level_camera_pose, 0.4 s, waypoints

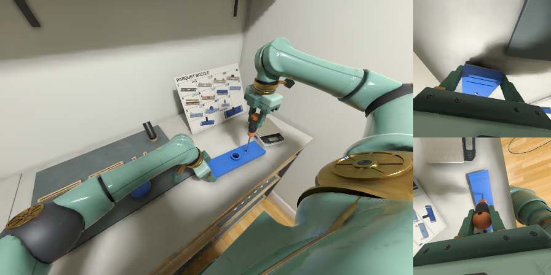R 178 311 405, 2 100 1, 49 0 -87, 31. L 7 493 311, 39 90 20, -47 0 88, 79. Base. Head -37 44. Camera 521, 0 70 72, 100 0 0
R545578351502600501549500413031 L502623328539590520453500588079 B500500500 E500500

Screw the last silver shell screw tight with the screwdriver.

R545578351502600500460501408022 L502624328538590520453500588069 E502500
